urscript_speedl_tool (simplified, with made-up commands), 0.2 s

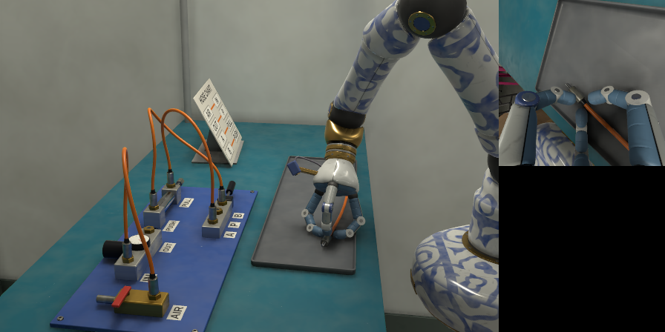R 147 485 959, -19 81 -56, 25 59 77, 21, tips 0 -18 133, 17 9 133, -16 8 132. Base. Camera 497, 0 34 94, 100 0 0

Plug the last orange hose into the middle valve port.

speedl(in_tool([0.000, 0.003, 0.008, 0.00, 0.00, 0.00]), a=5)
rq_move(232)
set_thumb([0.000, 0.013, 0.000])
set_index([-0.010, -0.008, -0.001])
set_middle([0.011, -0.007, -0.001])
set_base([0.000, 0.000, 0.00])
